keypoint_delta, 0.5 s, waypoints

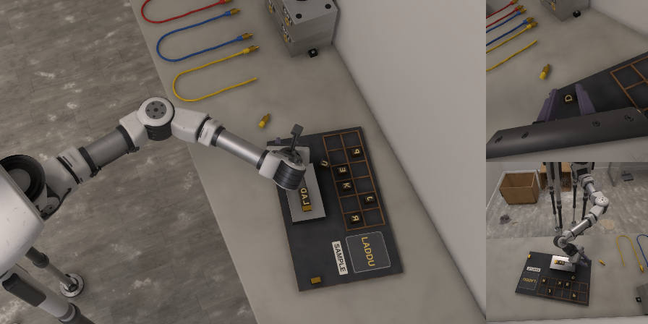R 105 1526 755, 2 69 73, 100 0 -3, 33. Camera 2444, -1 91 41, 100 1 0

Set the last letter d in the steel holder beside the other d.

R500529504494501498494501501
